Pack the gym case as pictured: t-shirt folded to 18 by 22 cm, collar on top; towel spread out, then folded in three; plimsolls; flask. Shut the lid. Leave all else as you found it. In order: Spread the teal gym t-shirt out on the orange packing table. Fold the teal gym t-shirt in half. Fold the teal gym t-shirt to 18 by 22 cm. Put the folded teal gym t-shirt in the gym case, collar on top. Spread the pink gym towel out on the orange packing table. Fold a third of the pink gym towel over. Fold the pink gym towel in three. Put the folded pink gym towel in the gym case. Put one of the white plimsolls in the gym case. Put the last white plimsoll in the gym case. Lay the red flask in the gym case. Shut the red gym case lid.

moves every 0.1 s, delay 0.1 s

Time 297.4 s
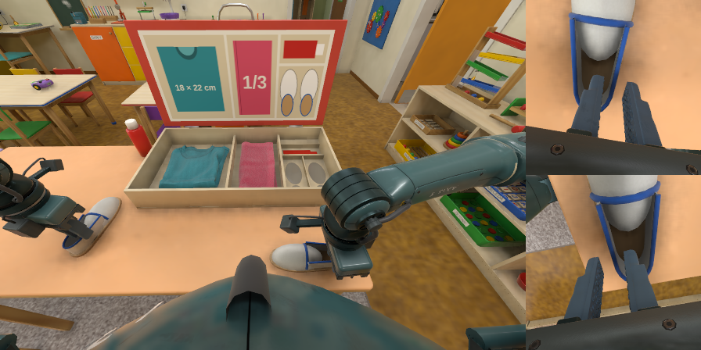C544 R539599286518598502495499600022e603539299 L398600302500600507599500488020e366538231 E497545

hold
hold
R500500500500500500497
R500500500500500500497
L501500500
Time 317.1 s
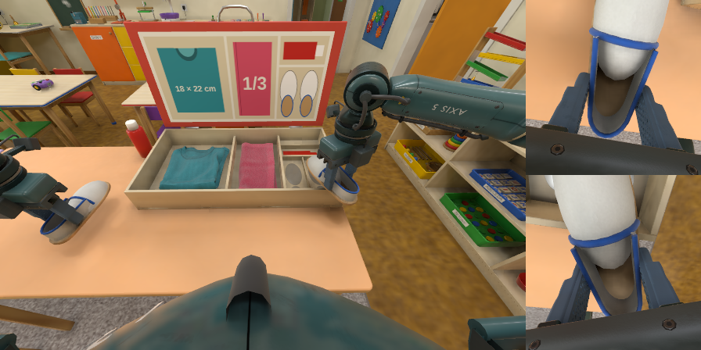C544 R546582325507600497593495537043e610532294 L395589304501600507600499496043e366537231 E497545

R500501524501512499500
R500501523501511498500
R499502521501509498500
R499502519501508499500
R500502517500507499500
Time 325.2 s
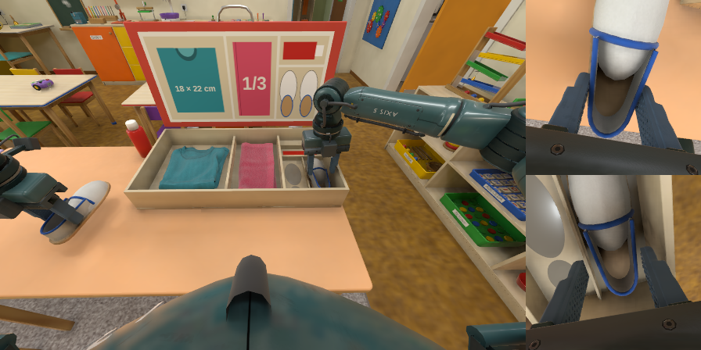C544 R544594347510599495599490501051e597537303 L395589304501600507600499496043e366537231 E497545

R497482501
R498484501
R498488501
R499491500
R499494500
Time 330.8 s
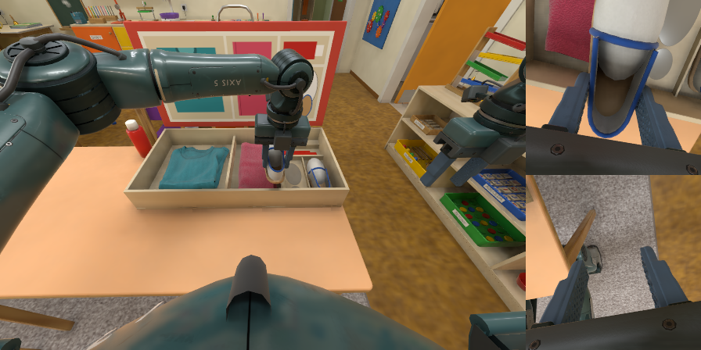C544 R590568311499600500600501502051e634534253 L510580339493600506600507502043e445521307 E497545

R507500494 L517502505501500501500
R506500495 L515501505
R506500495 L514501504500500501500
R506500495 L513501503
R505500496 L511501503
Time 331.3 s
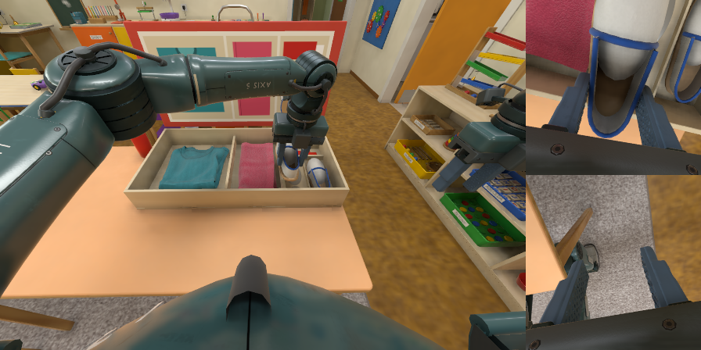C544 R594568308499600500600501502051e635535248 L519581342491599507600509502043e457522306 E497545

R504500496 L509501503
R503500497 L509501502
R503500497 L508501502501500501500
R503500498 L507501502
R503500498 L505501502
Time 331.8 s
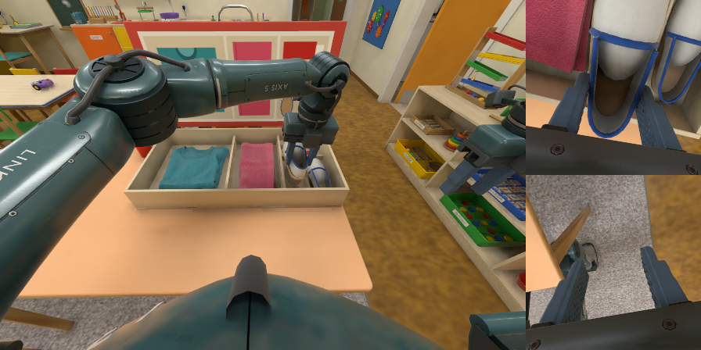C544 R596568306499600500600501502051e635535245 L524582343490599507600510502043e463524305 E497545

R502500498 L505501502
R502500498 L505500502
R502500498 L504500501
hold
L501500500
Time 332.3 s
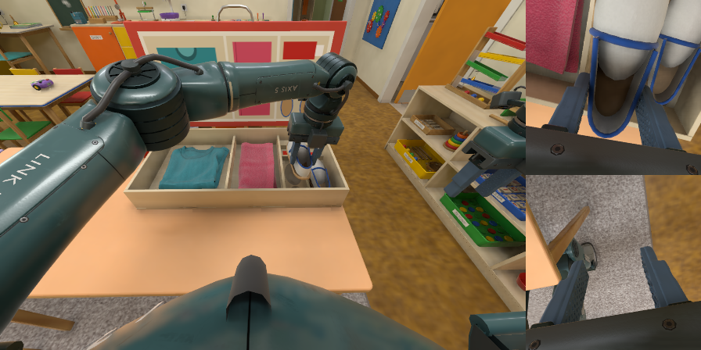C544 R597568305499600500600501502051e635535244 L527582344490599507599510502043e467525304 E497545

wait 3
L500500500
L500501500
L500502500
L500502500
L500503500499500501500
L500504500
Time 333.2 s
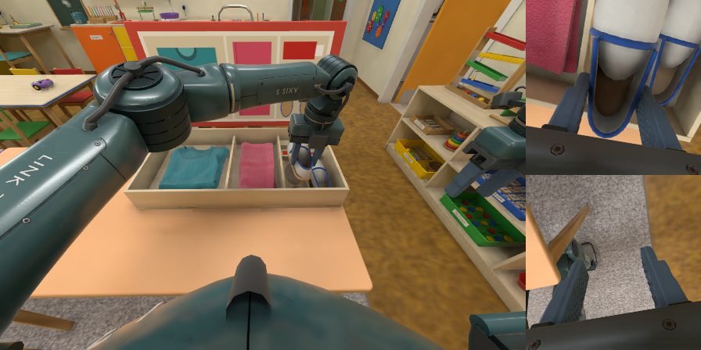C544 R597568305499600500600501502051e635535244 L527583344490599507599510502043e467525304 E497545

L500505500500500500500
L500505500
L500505500
L500506500
L500506500
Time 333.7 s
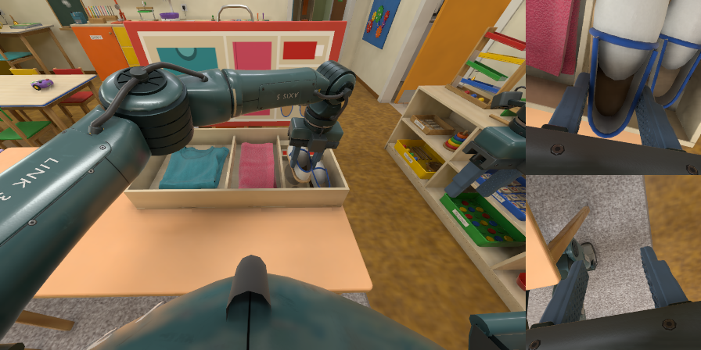C544 R597568305499600500600501502051e635535244 L527585344490599507599510502043e468526304 E497545

L500505501
L500505501
L500505500
L500505500
L500506500
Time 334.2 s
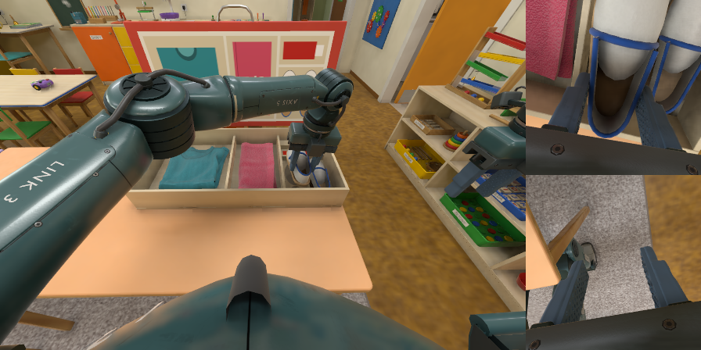C544 R597568305499600500600501502051e635535244 L527589344490599507599510502043e468528304 E497545

L500506500
L500506500
L500505500
L500505500
L500505500
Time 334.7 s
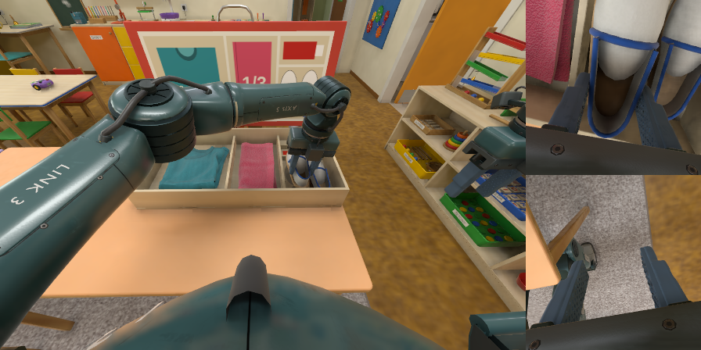C544 R597568305499600500600501502051e635535244 L527592344489599507599510502043e468530304 E497545

L500506500
L500506499
L500505499
L500505500
L500505501
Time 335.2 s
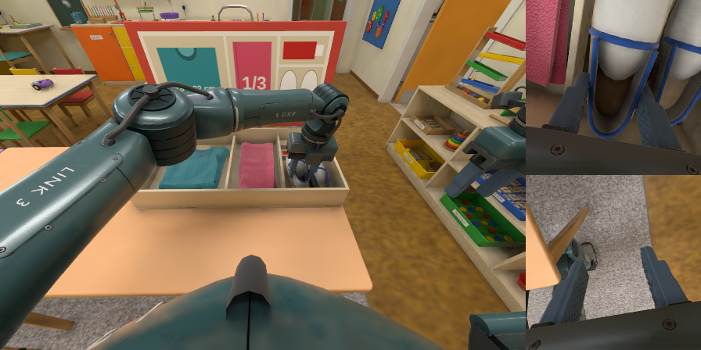C544 R597568305499600500600501502051e635535244 L527595344490599507599510502043e468531305 E497545

L500505500
L500505500
L500506500
L500506500
L500506500
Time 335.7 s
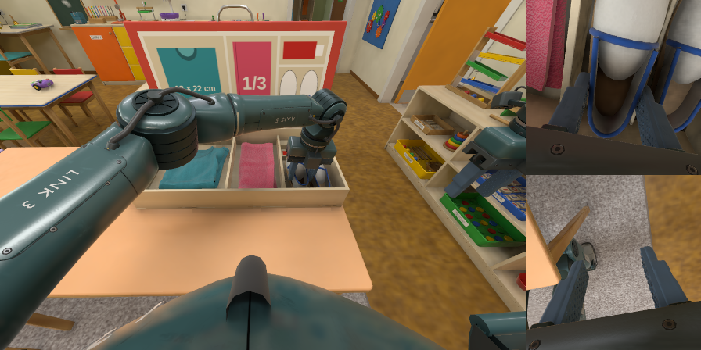C544 R597568305499600500600501502051e635535244 L527598344489599507599510502043e468533305 E497545

L500505500
L500505500
L500505500
L500506500
L500505500
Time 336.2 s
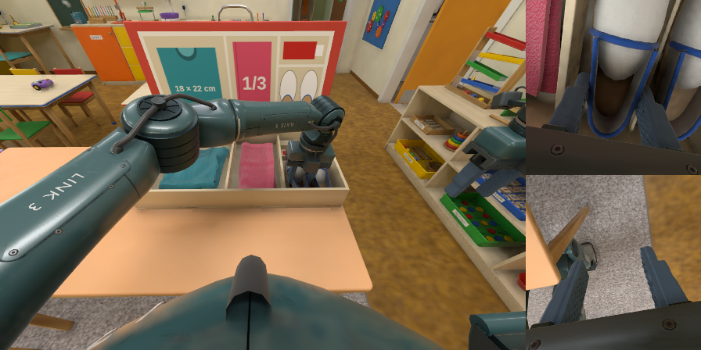C544 R597568305499600500600501502051e635535244 L527601344489599507599510502043e468535305 E497545

L500504500
L500504500
L500503500
L500502500
L499502500
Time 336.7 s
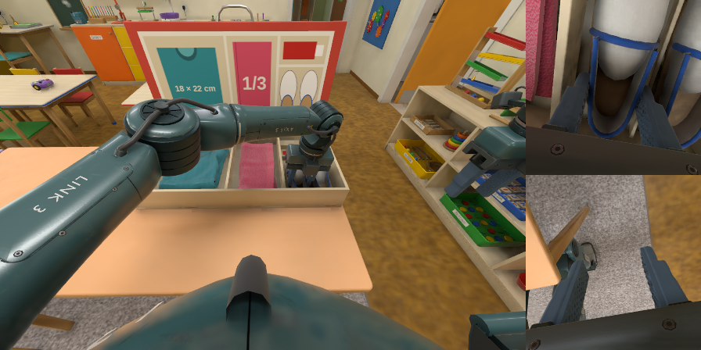C544 R597568305499600500600501502051e635535244 L527603344490599507599510502043e468536305 E497545

hold
L500500500
hold
hold
hold
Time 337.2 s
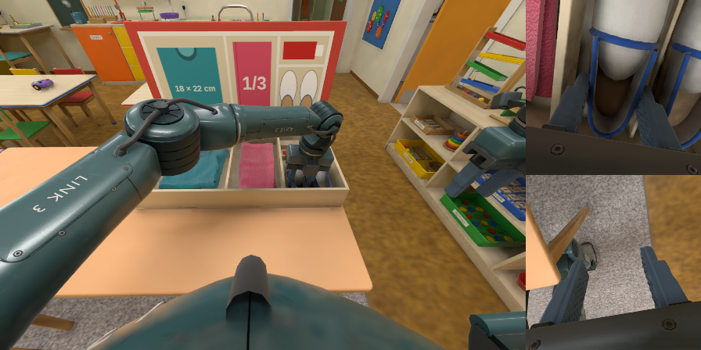C544 R597568305499600500600501502051e635535244 L527603344490599507599510502043e468536305 E497545

hold
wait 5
L500500500499500501510
L500500500499501501507
hold
hold
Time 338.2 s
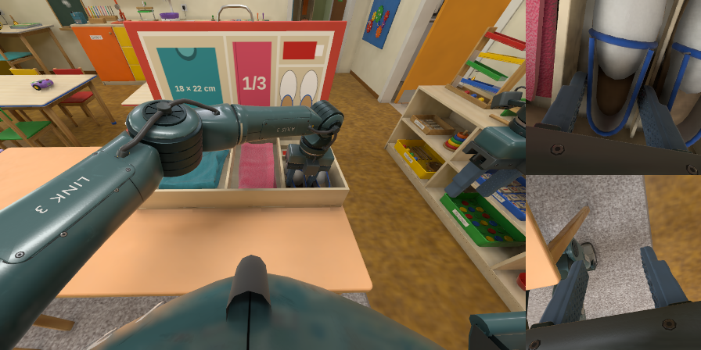C544 R597568305499600500600501502051e635535244 L527603344489599506599511501050e469536304 E497545

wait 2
L500499500
L500497500
L501494499500499499500
L501491499
L501488499
L502485499
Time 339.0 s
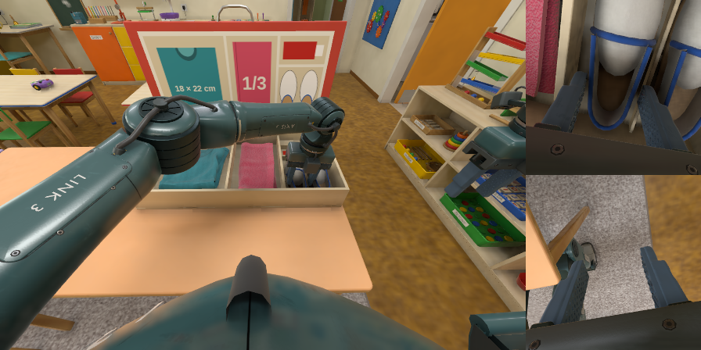C544 R597568305499600500600501502051e635535244 L528601344490599506599510502050e469535304 E497545

L501481499
L501478499501500500500
L500477499
L500479499
L499480500
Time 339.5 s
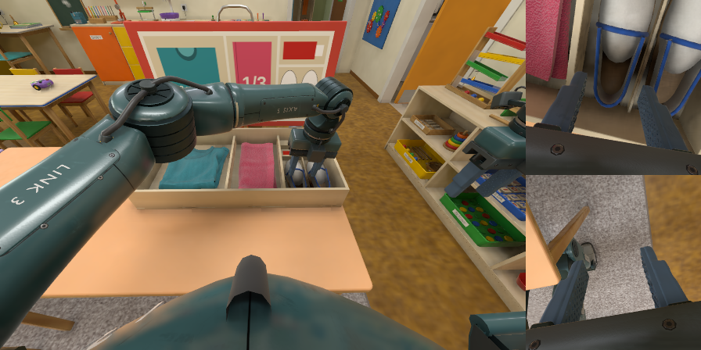C544 R597568305499600500600501502051e635535244 L528591343490599507599510502050e468529304 E497545

L499483500
L499486500
L499490500
L499493500
L500496500
